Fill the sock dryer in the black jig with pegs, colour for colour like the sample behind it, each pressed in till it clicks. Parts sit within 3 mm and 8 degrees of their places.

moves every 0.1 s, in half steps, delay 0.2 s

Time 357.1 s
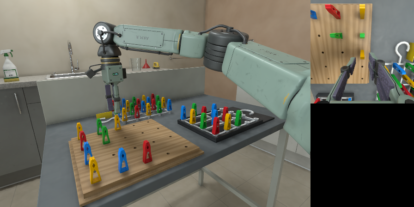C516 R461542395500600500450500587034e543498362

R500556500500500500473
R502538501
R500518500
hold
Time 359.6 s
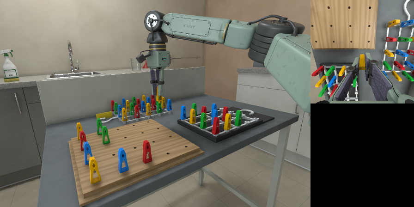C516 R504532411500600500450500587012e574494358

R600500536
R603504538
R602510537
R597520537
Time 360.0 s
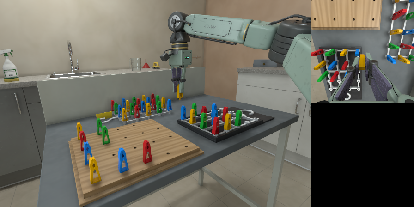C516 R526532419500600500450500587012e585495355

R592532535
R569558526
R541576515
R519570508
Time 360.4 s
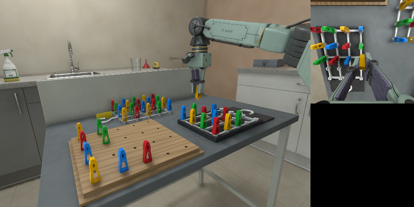C516 R547536427500600500450500587012e593498352

R506544502
R500522500
hold
hold
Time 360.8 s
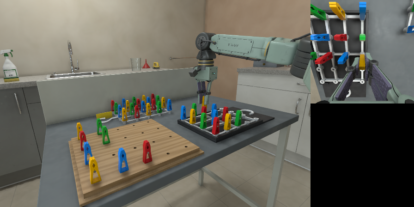C516 R552549429500600500450500587012e597505352

hold
hold
R500506500
R500514500
R500524500
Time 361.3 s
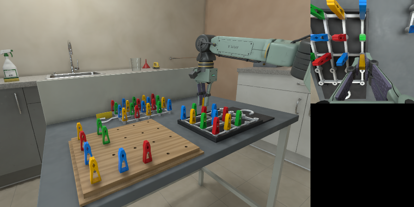C516 R552551429500600500450500587012e597505352

R500528500
R500524500
hold
R500504500
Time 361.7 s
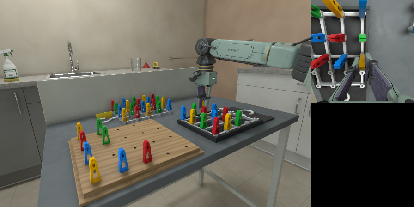C516 R552554429500600500450500587012e598507352

R500496500
R500494500
hold
hold
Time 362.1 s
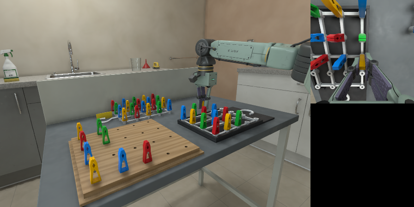C516 R552554429500600500450500587012e598507352

R500498500
hold
hold
R500498500
hold
R500498500
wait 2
R500502500
R500504500500500500522
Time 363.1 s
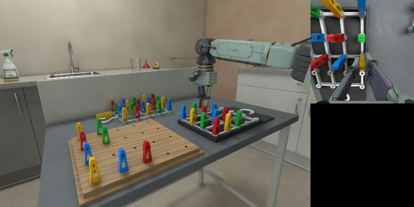C516 R552554429500600500450500587012e598507352

R500504500
hold
hold
hold
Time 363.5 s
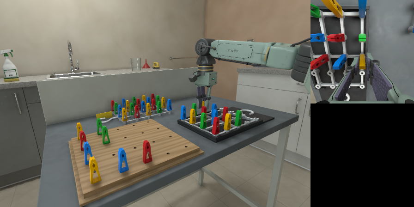C516 R552554429500600500450500587020e598507352

hold
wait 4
R500502500
hold
hold
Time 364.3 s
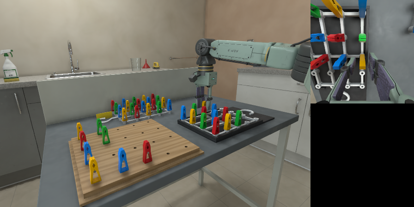C516 R552554429500600500450500587034e598507352

hold
R500476500
R497450497
R479430476
R461432452
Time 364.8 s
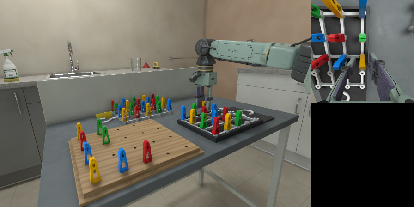C516 R552553429500600500450500587034e598507352

R444450430
R436474420
R430492413
R429498410
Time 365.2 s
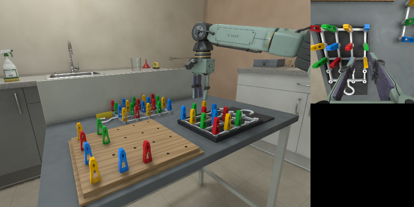C516 R543539418500600501450499587034e599499349

R427500408
R430500411e497498501
R428502412
R428502412
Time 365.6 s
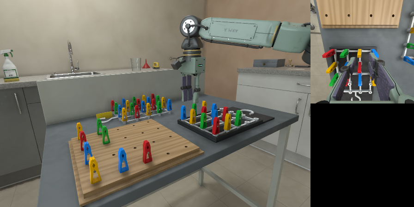C516 R530539401500600501450499587034e600497347

R427500410
R427500410
R427500410
R429502410
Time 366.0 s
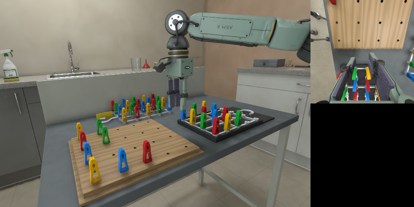C516 R515539383500600501450500587034e597495349

R430500413
R429500410
R428500412
R428500412e430506528
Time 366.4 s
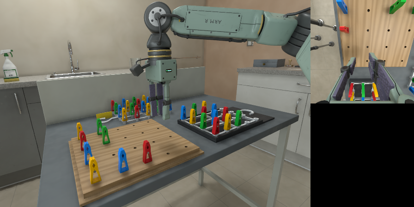C516 R500539364500600501450500587034e588491352

R430504413e423512529
R433510416e424500521
R447514433e439494512
R464518455e456510512
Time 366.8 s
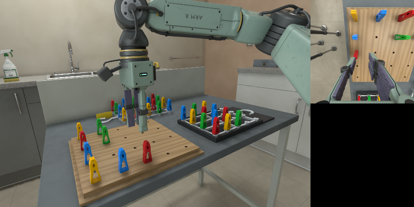C516 R485539345500600500450500587034e574490357

R484514481e478518511
R494506493
hold
hold
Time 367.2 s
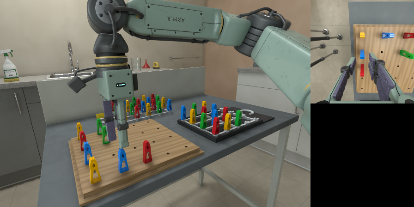C516 R477542335501600500450500587034e563490359

R501524503
R502546501
R502556501
R500554500499500502473
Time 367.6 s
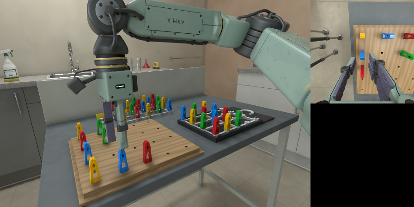C516 R477544335500600500450500587034e563491359

R500538500
R500518500500500500500
R500506500
hold
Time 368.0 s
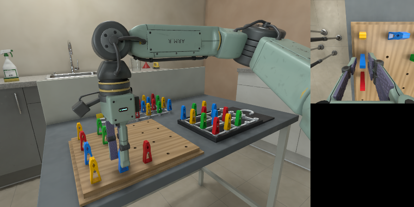C516 R477554335500600500450500587027e564496361

hold
hold
hold
hold
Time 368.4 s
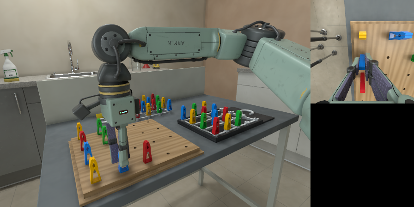C516 R477555335500600500450500587012e563496361

hold
R500476500
R504450502
R515424510
R531412519
R555422533
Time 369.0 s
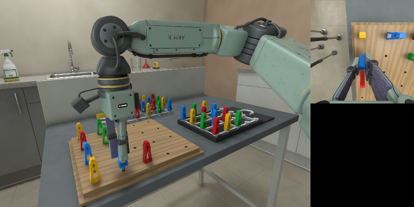C516 R477550335500600500450500587012e564494360

R578442547
R590468554
R594486556
R598496557
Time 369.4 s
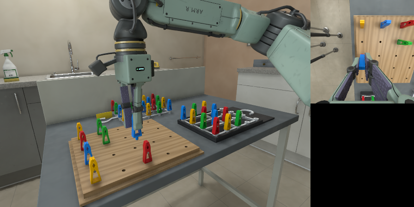C516 R488534342499600500450500587012e576490356

R600500558e592506453
R599502560e588502447
R599500560e582496441
R599500560e574496440
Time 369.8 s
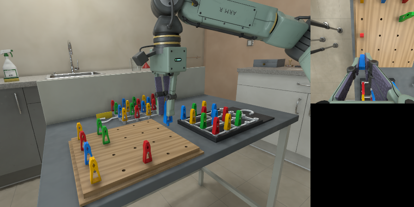C516 R511532355499600500450500587012e600495346

R600500558e565506447
R596500556e553502448
R597502559e548494446
R599500560e540500454
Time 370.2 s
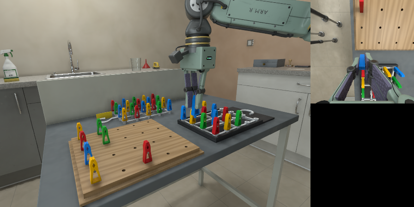C516 R529532366499600500450500587012e612495337

R597500559e533496455
R595502558e524484458
R599500560
R596500556
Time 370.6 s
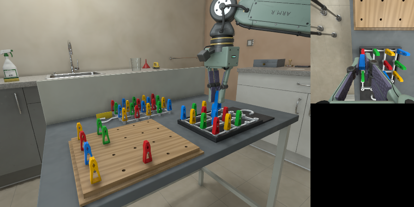C516 R549532378499600499450500587012e620495327

R596506556
R592518555
R588532553e508508490
R567558542e509506489
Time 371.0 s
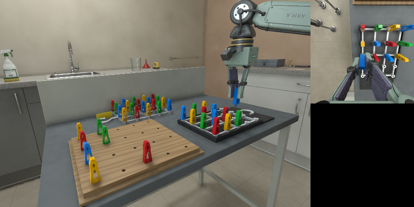C516 R570533390499600499450500587012e624496322

R543576528e509514495
R520572515e513528495
R507552505
R498524499
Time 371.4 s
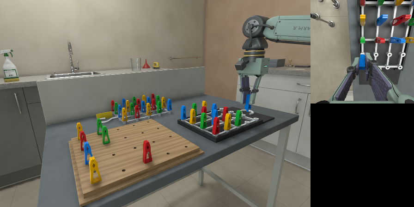C516 R585543399500600499450500587012e626499321

R498508499
hold
hold
R499506502
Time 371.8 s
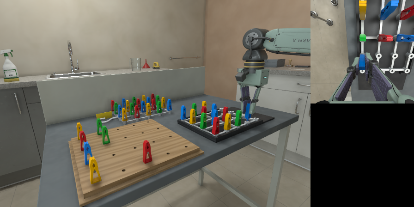C516 R586550400500600500450500587012e628502320

R501514503
R502524501
R500528500
R500522500
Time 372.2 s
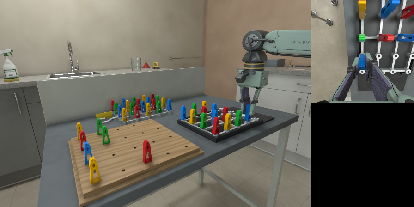C516 R586552400500600500450500587012e628503321

hold
R500504500
R500496500
R500494500
hold
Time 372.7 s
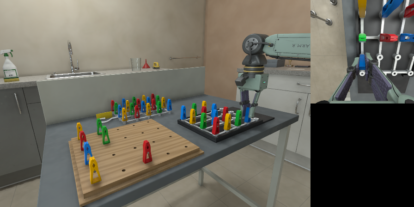C516 R586555400500600500450500587012e628504321

R500496500
hold
hold
hold
R500502500
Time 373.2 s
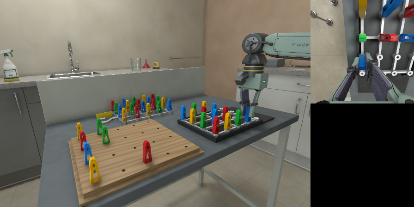C516 R586554400500600500450500587012e628504321

R500504500500500500522
R500504500
hold
hold
hold
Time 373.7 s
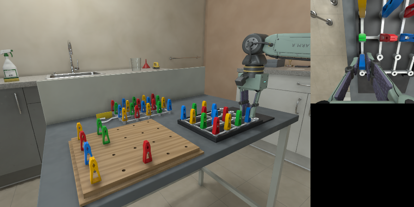C516 R586554400500600500450500587023e628504321

hold
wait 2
R500476500
R496450498
R474434485
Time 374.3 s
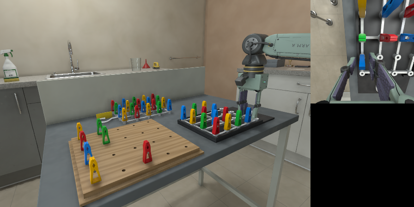C516 R586554400500600500450500587034e628504321

R448432468
R426450455
R413474447
R404492444
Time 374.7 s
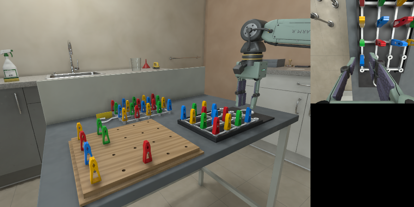C516 R581542397500600500450500587034e626498320

R402498443
R400500442
R400502442
R402502443
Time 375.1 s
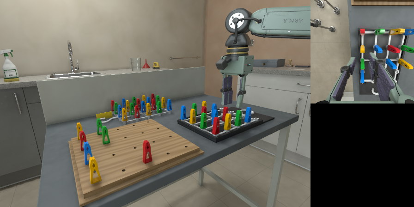C516 R562539385500600500450500587034e624493322

R400500442
R401500440e462500545
R403500441e458504550
R402502443e449496551
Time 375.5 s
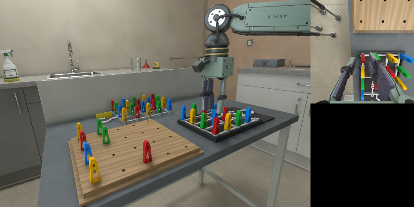C516 R541539373500600500450500587034e617489327

R402500443e441504560
R402500443e435504560
R402500443e426494554
R400500442e418504557
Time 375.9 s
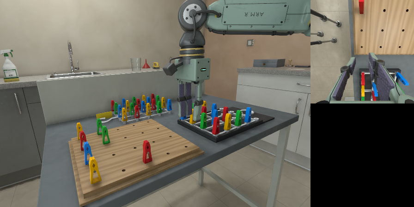C516 R520539361501600500450500587034e607489338

R402500443e412504553
R404500444e404508550
R404500444e398508545
R404500444e396498533
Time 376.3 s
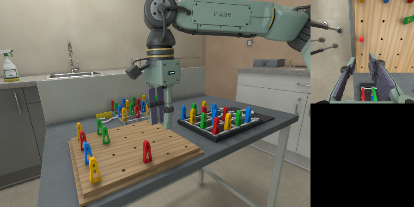C516 R499539349500600500450500587034e589489350

R404502444e390502526
R404504444e387514523
R408508445e391510514
R429514458
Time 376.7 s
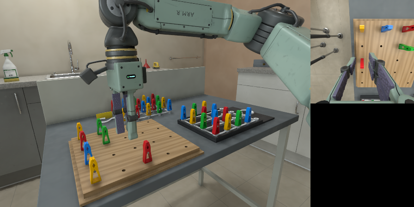C516 R479539337501600500450500587034e566489358

R451518471
R477514488
R493506497
hold
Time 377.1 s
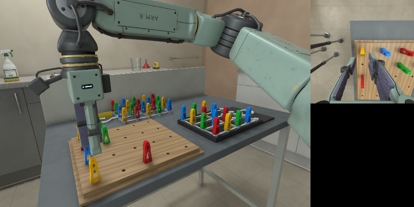C516 R464542327501600500450500587034e547490359

hold
hold
R502522501
R502546501
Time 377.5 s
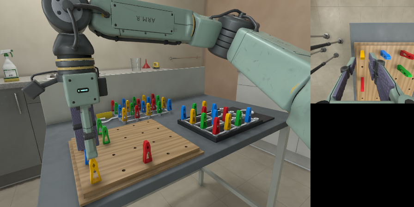C516 R463542327500600500450500587034e546490360

R502558501
R500554500500500500473
R500536500
R500520500
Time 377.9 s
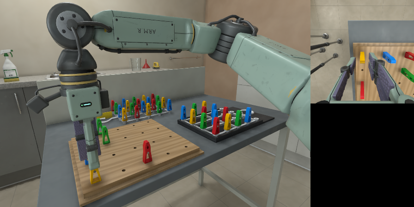C516 R463550327500600500450500587034e547493361

hold
hold
hold
hold
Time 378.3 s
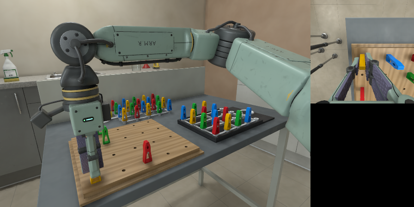C516 R463555327500600500450500587013e546495362

hold
hold
R500478500
R502452501
R511424509
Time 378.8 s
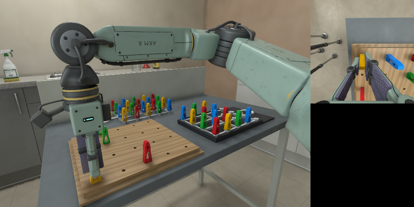C516 R463555327500600500450500587012e546495362

R527412519
R550422536
R568442549
R581466561
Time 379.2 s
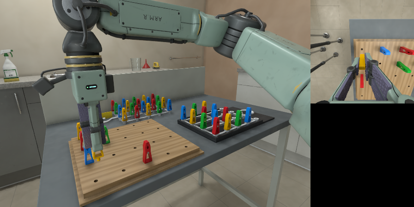C516 R467539330500600500450500587012e550490360

R586482563
R588494566
R588498564
R589502567
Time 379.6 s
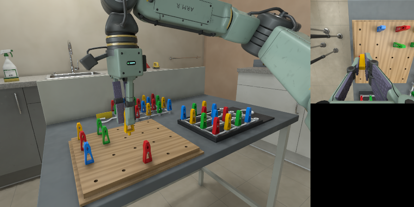C516 R484532342499600500450500587012e568490358

R586502563e587504466
R588502564e586498459
R588500564e579506461
R589500567e573496454
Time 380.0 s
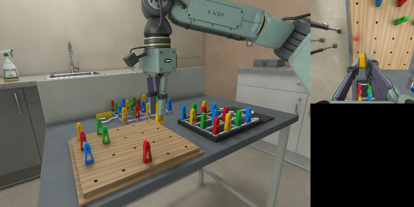C516 R502532356500600500450500587012e588495354

R586500565e564494455
R586498563e555502460
R588500564e550492456
R586500563e543490457
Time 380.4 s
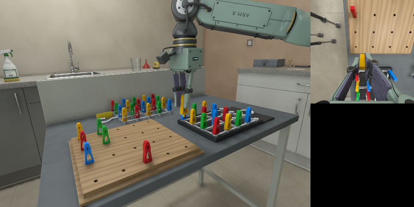C516 R521532370500600500450500587012e603495345

R588498564e534502469
R588500564
R588502566
R586502565e517488474
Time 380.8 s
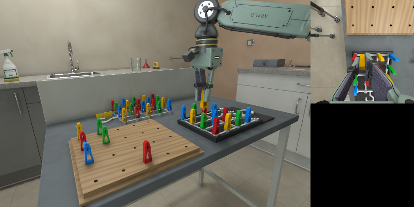C516 R540532383500600499450500587012e612495337

R586500563e512480477
R588500564e510496487
R586506565e508512497
R582520564
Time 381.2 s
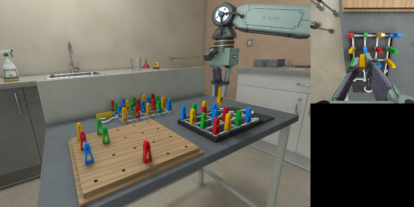C516 R559532397500600499450500587012e616494332

R577534560
R560560544
R534576527
R516570515
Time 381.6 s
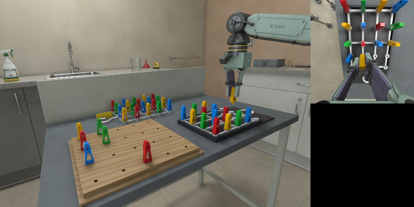C516 R576538410499600499450500587012e617498333

R502546505
R498522499
hold
hold
